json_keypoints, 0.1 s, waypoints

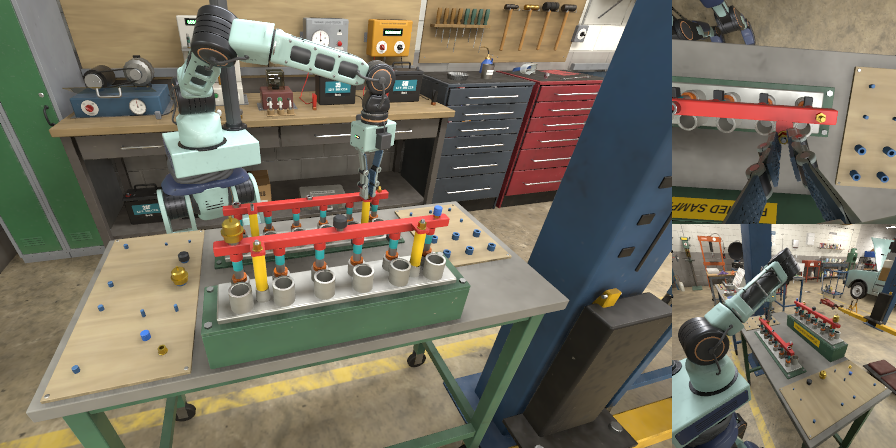R 507 321 152, 0 -1 -100, -8 100 -1, 12. Base. Camera 1176 -174 567, -72 43 -54, 50 87 3
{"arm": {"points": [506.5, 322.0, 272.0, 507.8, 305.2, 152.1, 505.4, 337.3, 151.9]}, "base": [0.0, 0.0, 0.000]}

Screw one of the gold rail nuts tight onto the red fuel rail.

{"arm": {"points": [505.8, 323.4, 272.9, 496.0, 313.0, 153.0, 515.4, 332.3, 152.8]}, "base": [-0.1, -0.5, 0.000]}
